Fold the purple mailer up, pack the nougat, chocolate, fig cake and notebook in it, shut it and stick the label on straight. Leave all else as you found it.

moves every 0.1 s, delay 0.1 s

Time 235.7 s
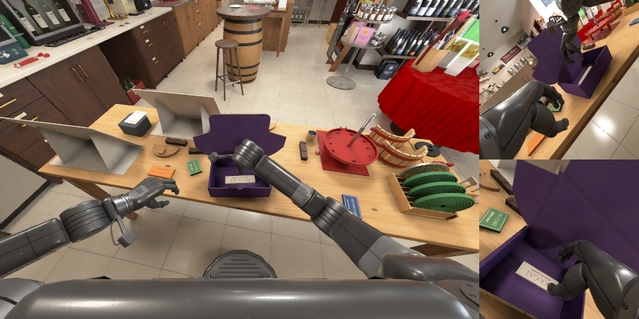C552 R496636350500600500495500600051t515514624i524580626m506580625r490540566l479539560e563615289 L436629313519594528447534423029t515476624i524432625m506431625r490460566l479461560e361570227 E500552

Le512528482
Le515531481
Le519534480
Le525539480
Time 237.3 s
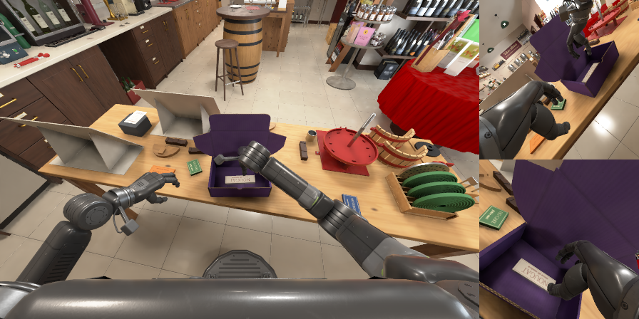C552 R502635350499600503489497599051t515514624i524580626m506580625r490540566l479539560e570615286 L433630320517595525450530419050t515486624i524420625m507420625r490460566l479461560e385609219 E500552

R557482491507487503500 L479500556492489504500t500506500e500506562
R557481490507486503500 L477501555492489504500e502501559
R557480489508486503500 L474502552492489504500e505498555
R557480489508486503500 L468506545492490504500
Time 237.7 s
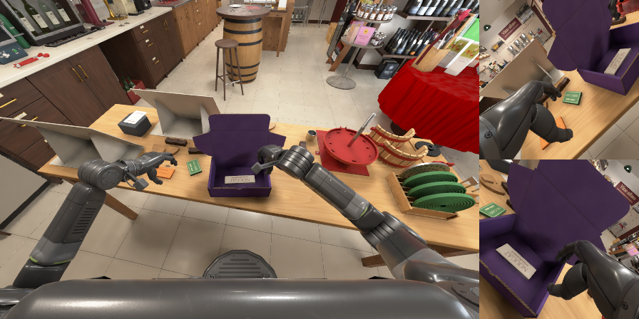C552 R523629346493599513472485595051t515514624i524580626m506580625r490540566l479539560e596610275 L423630341509598515461518410072t515497624i524410625m507410625r490460566l479461560e385611243 E500552

R557481489508487503500 L462511539492490504500
R556481489508487503500 L459514532493490504500
R554481490508487503500 L460514526494491503500
R547483492507489503500 L470510517496493502500
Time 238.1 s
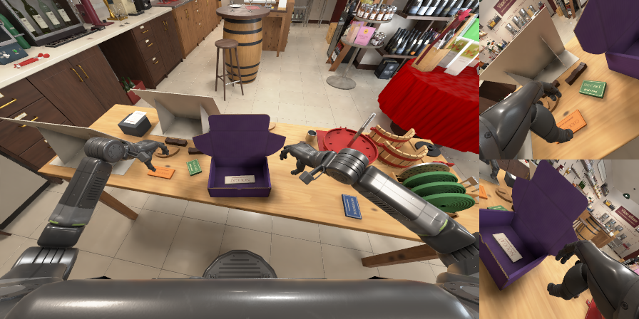C552 R545621342486596523456473586051t515514624i524580626m506580625r490540566l479539560e620591257 L408635358503600504474505404072t515497624i524410625m507410625r490460566l479461560e386609259 E500552

R537486494505492502500 L482506510498496502500
R520492497503495502500 L493502505
R507497499501498501500
L499500500500500500500
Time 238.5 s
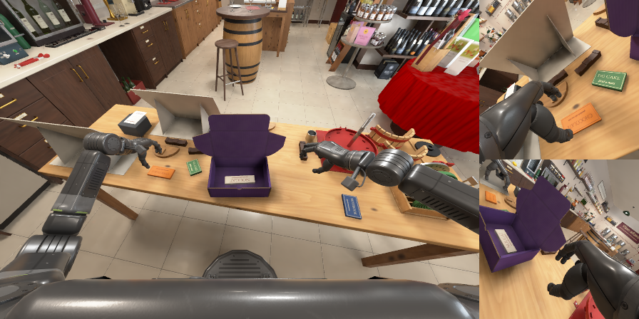C552 R560616340481594528447466577051t515514624i524580626m506580625r490540566l479539560e631569247 L400638363500600500480500402072t515497624i524410625m507410625r490460566l479461560e386607264 E500552

hold
hold
hold
L500505499
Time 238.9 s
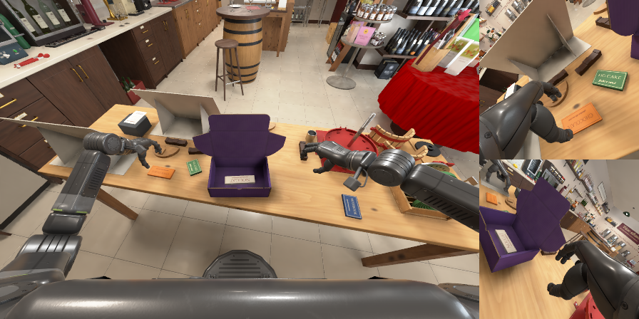C552 R560616340480594528447466577051t515514624i524580626m506580625r490540566l479539560e631569247 L400638363500600500480500402072t515497624i524410625m507410625r490460566l479461560e386607264 E500552

L500514499
L499526498
L498534497
L498536497
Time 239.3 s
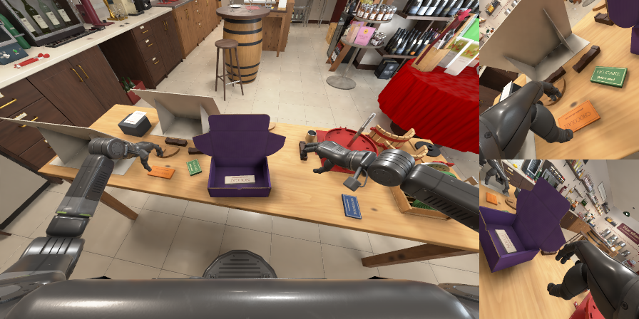C552 R560616340480594528447466577051t515514624i524580626m506580625r490540566l479539560e631569247 L399647362500600500480500402072t515497624i524410625m507410625r490460566l479461560e388609262 E500552

L499534497
L499528499
L499523499
L500517500
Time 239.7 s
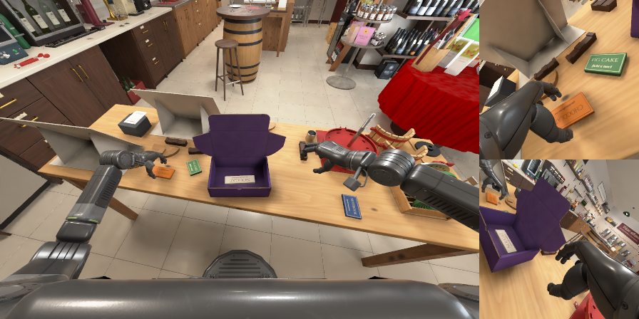C552 R560616340480594528447466577051t515514624i524580626m506580625r490540566l479539560e631569247 L399658362500600500480500402072t515497624i524410625m507410625r490460566l479461560e390612261 E500552

L500512500
L500505500
hold
hold
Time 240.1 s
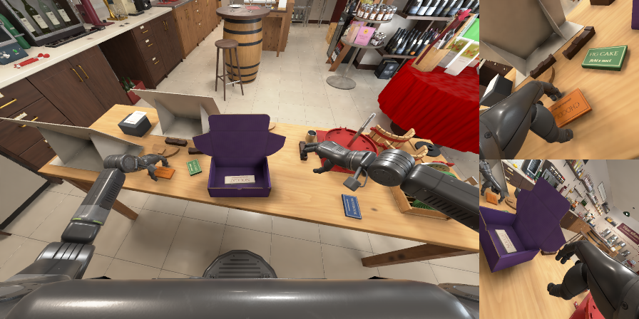C552 R560616340480594528447466577051t515514624i524580626m506580625r490540566l479539560e631569247 L399662362500600500480500402072t515497624i524410625m507410625r490460566l479461560e391613261 E500552

hold
Lt500493500i499507500m500505500
hold
Lt500493500i500506500m500505500
Lt500494500i500506500m500505500
L500500500i500506500m500505500
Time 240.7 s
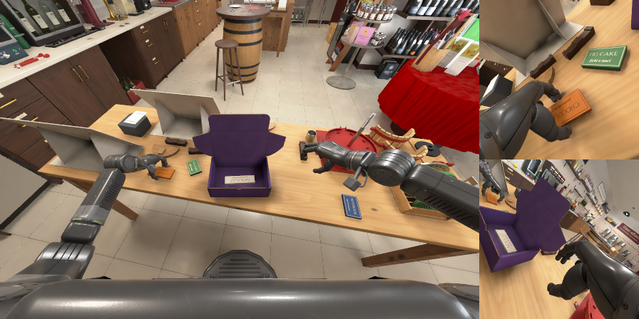C552 R560616340480594528447466577051t515514624i524580626m506580625r490540566l479539560e631569247 L399662362500600500480500402060t515491624i523416625m506414625r490460566l479461560e391613261 E500552

Lt500496500m500505500
Lt500501500i500499500m500505500
Lm500505500
Lt500497500i500501500m500501500
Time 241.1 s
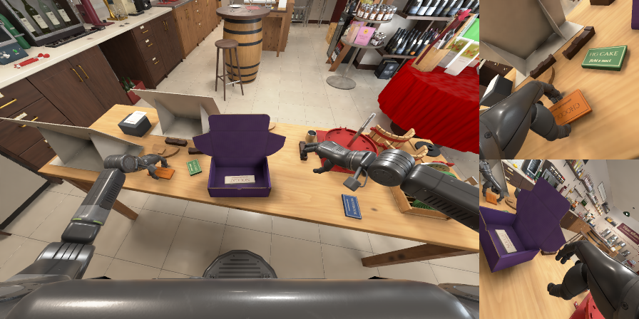C552 R560616340480594528447466577051t515514624i524580626m506580625r490540566l479539560e631569247 L399663362500600500480500402053t515488624i524420625m506420625r490460566l479461560e391613261 E500552

Lt500491500i500504500m500501500r500500498l500500499
Lt500486499i500506500m500503499r500500497l501500497
hold
Lt501488499i499507500m500506499r500500497l501500497
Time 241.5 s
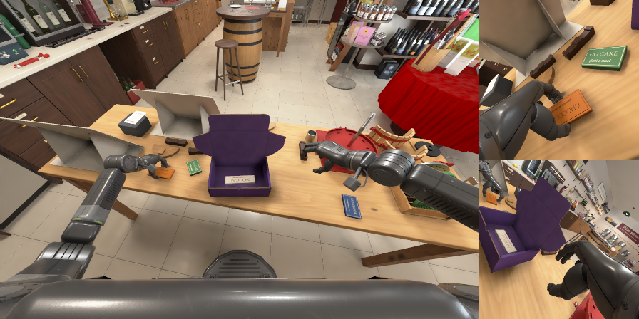C552 R560616340480594528447466577051t515514624i524580626m506580625r490540566l479539560e631569247 L399663362500600500480500402051t515486624i524420625m507420625r490460564l479461558e391613261 E500552

Lr500500497
Li499507499r500500497l500500498
Lr500500497l500500498
hold
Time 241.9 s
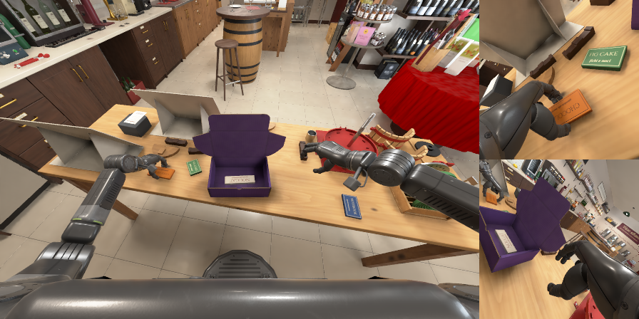C552 R560616340480594528447466577051t515514624i524580626m506580625r490540566l479539560e631569247 L399662362500600500480500402050t515486624i523421625m507421625r490460560l479461555e391613261 E500552

Lr500499497l500499498
hold
hold
L499500501r499499499l500499499
hold
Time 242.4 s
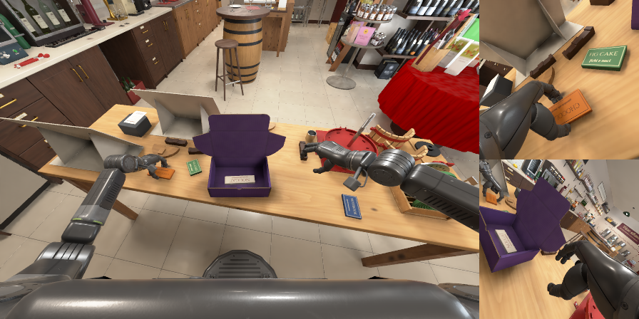C552 R560616340480594528447466577051t515514624i524580626m506580625r490540566l479539560e631569247 L399663362500600500480500402050t515486624i523421625m507421625r491459557l479460552e391613261 E500552

L500500500
Lr500499499l500499499
hold
L500499500
L500494500
L500487500
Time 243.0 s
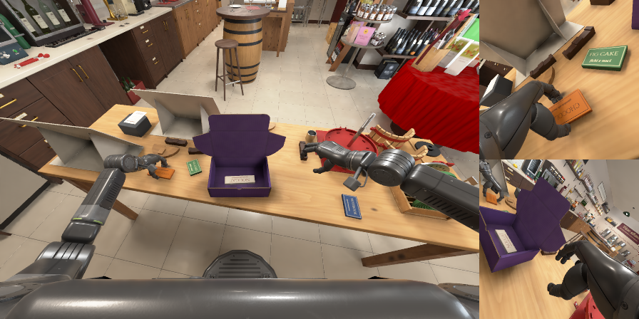C552 R560616340480594528447466577051t515514624i524580626m506580625r490540566l479539560e631569247 L399662362500600500480500402050t515486624i523421625m507421625r490458556l478458551e391613261 E500552

L499474500
L500463500
L502453499
L505450497
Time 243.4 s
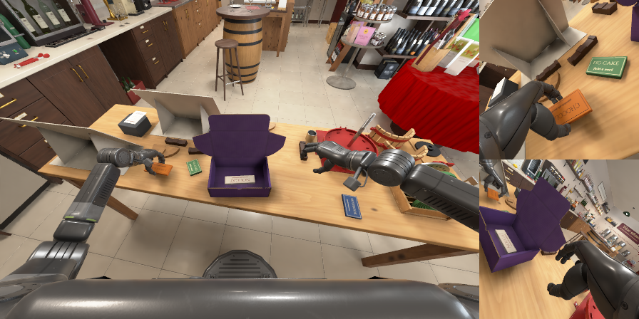C552 R560616340480594528447466577051t515514624i524580626m506580625r490540566l479539560e631569247 L399652362500600500480500402050t515487624i523421625m507421625r490458556l478458551e389611261 E500552

L517456491500499500500
L530465485
L542475479499498500500
L548480478500497500500e511511498
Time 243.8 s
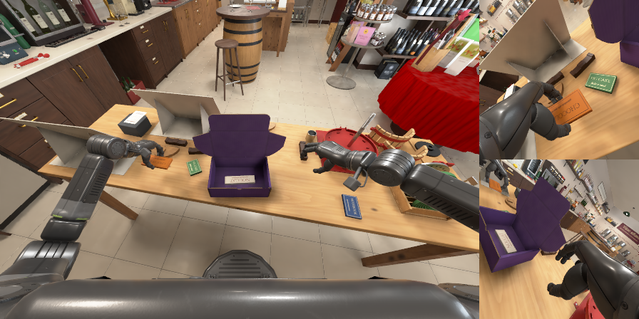C552 R560616340480594528447466577051t515514624i524580626m506580625r490540566l479539560e631569247 L407635358499600500481500402050t515487624i523421625m507421625r490458556l478458551e386608261 E500552

L553488482e519515503
L556494489500498499500
R500499500 L559499495499498499500
L560502498499497500500
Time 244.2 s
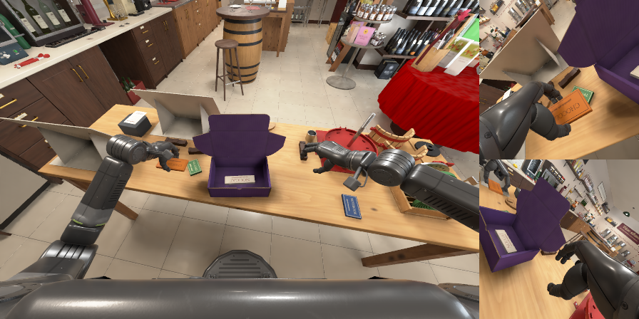C552 R560616340480594528447466577051t515514624i524580626m506580625r490540566l479539560e631569247 L429631351500600501485501401050t515487624i523421625m507421625r490458556l478458551e392614262 E500552

L560503500
L559503500500498500500
L559503499500498499500
L558503499500497499500
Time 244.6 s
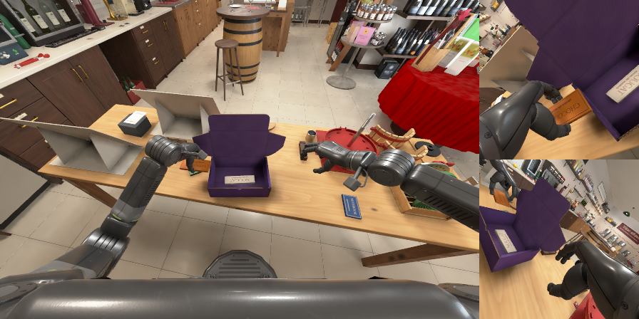C552 R560616340480594528447466577051t515514624i524580626m506580625r490540566l479539560e631569247 L452633351500600500488500401050t515487624i523421625m507421625r490458556l478458551e406619269 E500552

L559504499500497500500
L559503500
L559503499500498500500e533496522
L557504499500498499500e522489526
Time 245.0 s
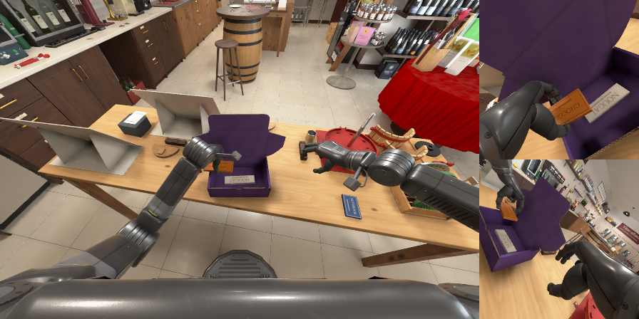C552 R560616340480594528447466577051t515514624i524580626m506580625r490540566l479539560e630569247 L476634351500600500492500400050t515487624i523421625m507421625r490458556l478458551e423622276 E500552

L547512499500497500500e519492519
L535520499e520499506
L519532499
L507538499
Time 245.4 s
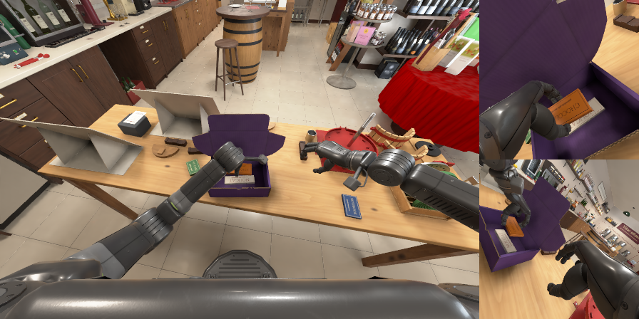C552 R560616340480594528447466577051t515514624i524580626m506580625r490540566l479539560e630569247 L495642351499600500495500400050t515487624i523421625m507421625r490458556l478458551e433620282 E500552

L500538499
L499530499
L499520500
L499512500
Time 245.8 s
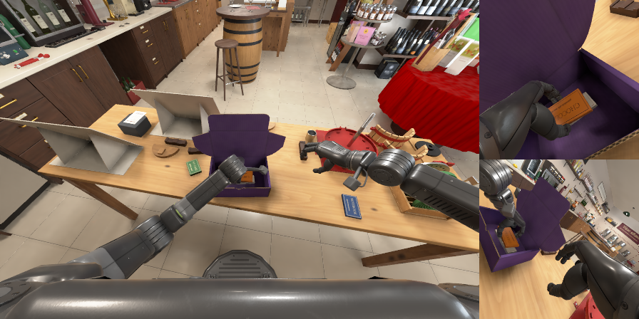C552 R560616340480594528447466577051t515514624i524580626m506580625r490540566l479539560e630569247 L495655351499600500495500400050t515487624i523421625m507421625r490458556l478458551e433622278 E500552

L499505500
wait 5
L499498500
hold
hold
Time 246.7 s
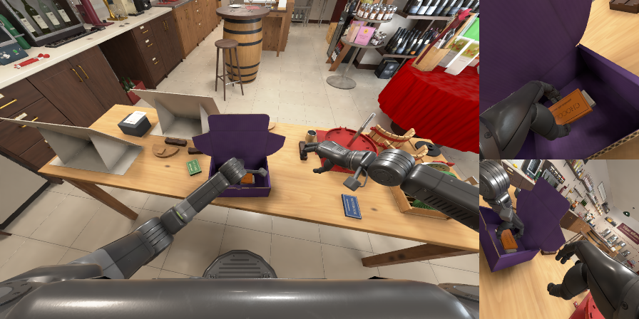C552 R560616340480594528447466577051t515514624i524580626m506580625r490540566l479539560e630569247 L495657351500600500495500400050t515487624i523421625m507421625r490458556l478458551e433623277 E500552

hold
L499500499
L499502499
L499504499
L499505500
L499505500
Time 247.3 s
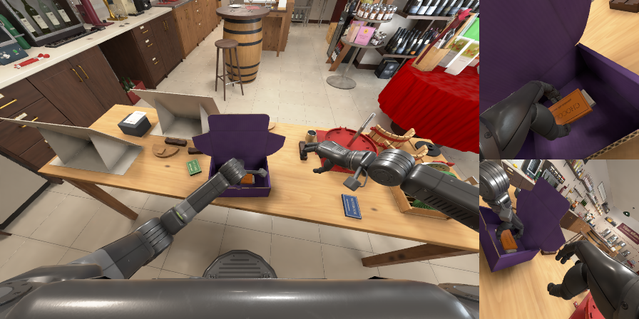C552 R560616340480594528447466577051t515514624i524580626m506580625r490540566l479539560e630569247 L495658351500600500495500400050t515487624i523421625m507421625r490458556l478458551e433623277 E500552

L499499500
hold
hold
hold
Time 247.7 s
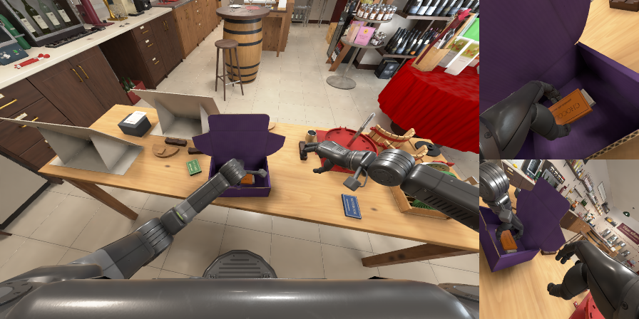C552 R560616340480594528447466577051t515514624i524580626m506580625r490540566l479539560e630569247 L495658351500600500495500400050t515487624i523421625m507421625r490458556l478458551e433623277 E500552

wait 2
Lt500489499i500505500m499505499r500499500
Lt500495500i500502500m500502500
Lt500501500i499500500m501500500r500501500
Lt500501500i500499500m500499500r500501500
Lt500501500i500498500m500498500
Lt500502500i500497500m500497500
Lt500504500i500496500m500496500
Lt500505500i500494500m500494500r500501504l500501504
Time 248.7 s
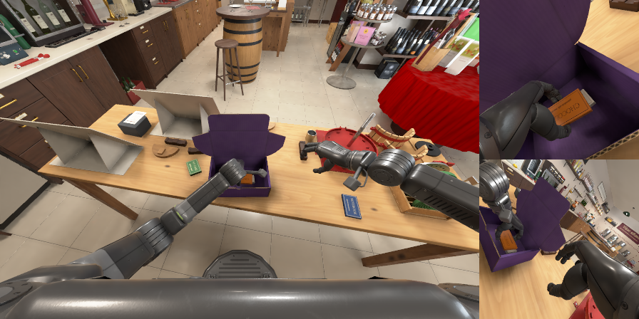C552 R560616340480594528447466577051t515514624i524580626m506580625r490540566l479539560e630569247 L495658351500600500495500400056t515490625i523418625m507418625r490458556l478458551e433623277 E500552

Ll500501503
Lr500501507l501502506
Ll500501503
Lr500501504l500500503
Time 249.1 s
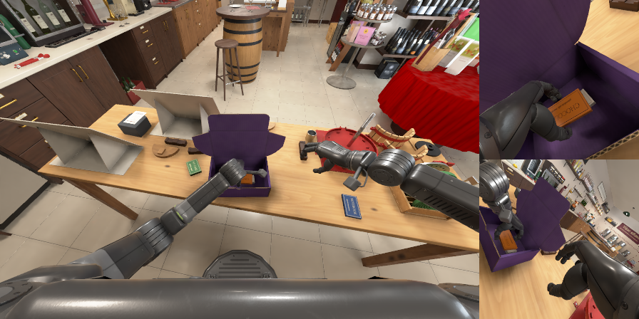C552 R560616340480594528447466577051t515514624i524580626m506580625r490540566l479539560e630569247 L495658351500600500495500400066t515494625i523413625m507413625r490459562l478460556e433623277 E500552

Lr500500502l500500502
Lr500500502
hold
L499493499l501500501
L499486499
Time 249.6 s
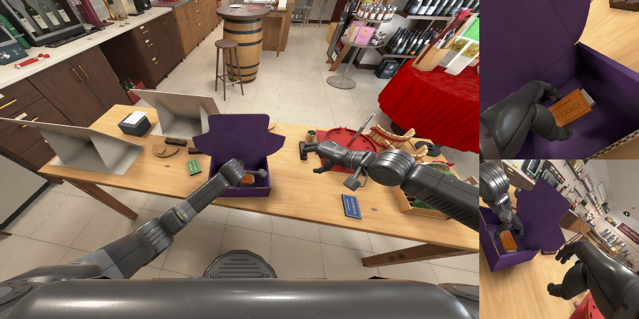C552 R560616340480594528447466577051t515514624i524580626m506580625r490540566l479539560e630569247 L495658351500600500495500400066t515494625i523413625m507413625r490460566l478461559e433623277 E500552

L499472499
L499459499
L500453498
L500457498
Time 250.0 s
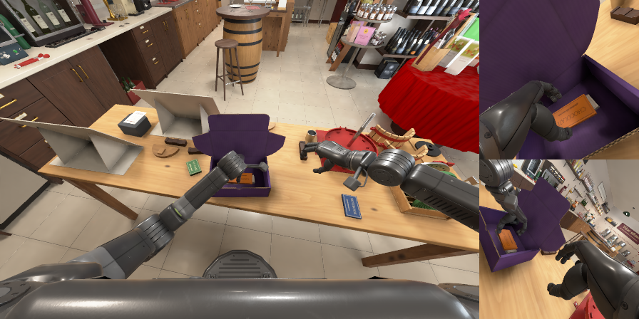C552 R560616340480594528447466577051t515514624i524580626m506580625r490540566l479539560e630569247 L495644350500600500495500400066t515494625i523413625m507413625r490460566l479461559e434621280 E500552

L499470498500499500500
L499484499
L499495500
L499498500
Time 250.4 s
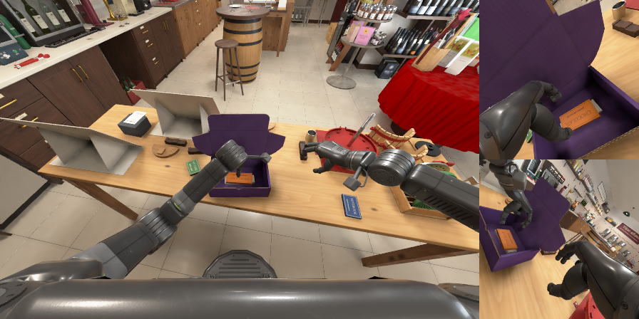C552 R560616340480594528447466577051t515514624i524580626m506580625r490540566l479539560e630569247 L495636350500600500496500400066t515494625i523413625m507413625r490460566l479461559e435620283 E500552

hold
hold
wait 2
L490500499500498500500t500504500i500495500m500496500e487497503
L478500498500494500500t500510500i500490500m500490500e476495504
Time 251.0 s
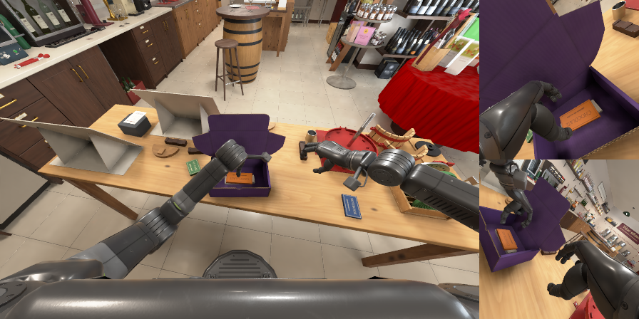C552 R560616340480594528447466577051t515514624i524580626m506580625r490540566l479539560e630569247 L495636350500600500496500400066t515494625i523413625m507412625r490460566l479461559e435620283 E500552

L461500498501489500500t500514500i500489501m500485500e469498497
L449501496500486499500t500513499i500490500m500486500e469502488
L441502495500484499500i500492499
L440502495500483500500
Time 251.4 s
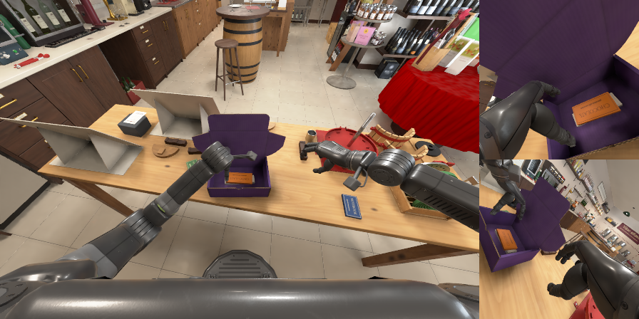C552 R560616340480594528447466577051t515514624i524580626m506580625r490540566l479539560e630569247 L479636349500600500511500401096t515510624i524398626m507396626r490460566l479461559e424619282 E500552

L440502495500483501500
L440501496500483500500
L439502496500483500500
L440502496500483500500e471496482
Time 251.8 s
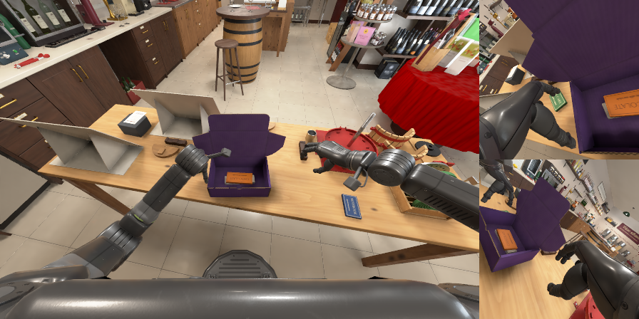C552 R560616340480594528447465577051t515514624i524580626m506580625r490540566l479539560e630569247 L455637347501600501534501406096t515511623i523397625m507394626r490460566l479461559e412620274 E500552

L442502495499484500500e473494484
L447501496499485500500e477494485
L461501497500489501500
L476501498500493501500
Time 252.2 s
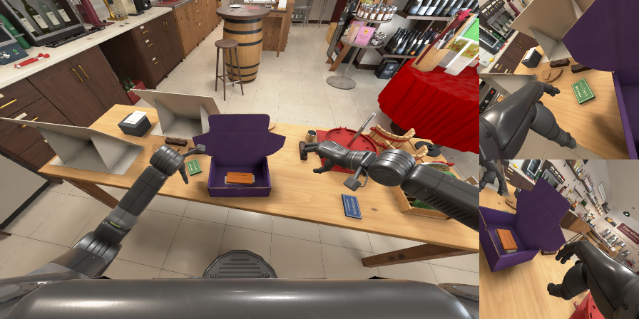C552 R560616340480594528447465577051t515514624i524580626m506580625r490540566l479539560e631569247 L432638345501600500555500416096t515511623i523397625m507394626r490460566l479461559e401618265 E500552

L489500499
hold
hold
hold
hold
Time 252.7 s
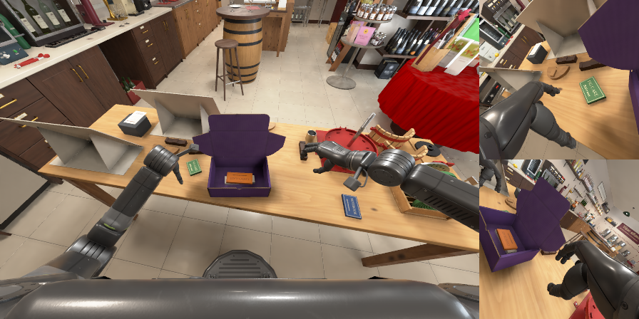C552 R560616340480594528447466577051t515514624i524580626m506580625r490540566l479539560e631569247 L429638345500600500557500418096t515511623i523397625m507394626r490460566l479461559e399618264 E500552

L500500500
L500501500
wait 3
B501501499
B505505489
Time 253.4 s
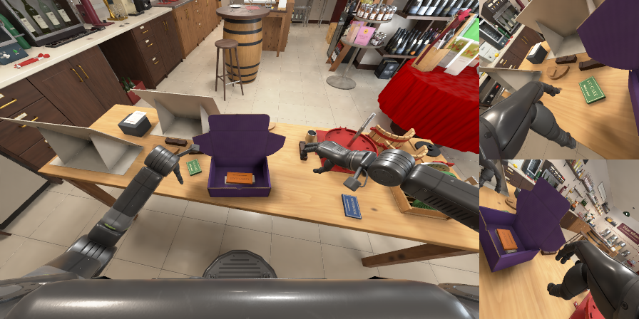C552 R560616340480594528447466577051t515514624i524580626m506580625r490540566l479539560e631569247 L429638345500600500557500418096t515511623i523397625m507394626r490460566l479461559e399618265 E500552

B514514471
B522522454
B526525447
L496502504 B525524450
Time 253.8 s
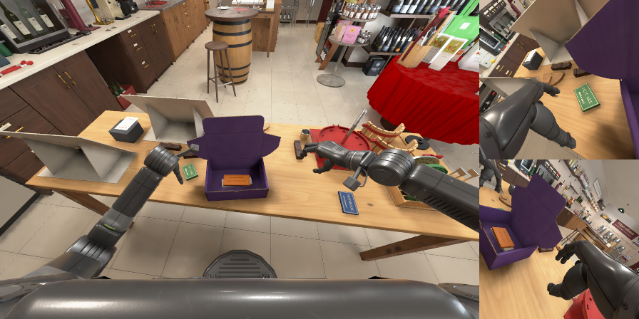C552 R559616340480594528447465577051t515514624i524580626m506580625r490540566l479539560e628570248 L428638346500600501557501418096t515511623i523397625m507394626r490460566l479461559e397618269 E500552

B519518463
B509509482
hold
hold
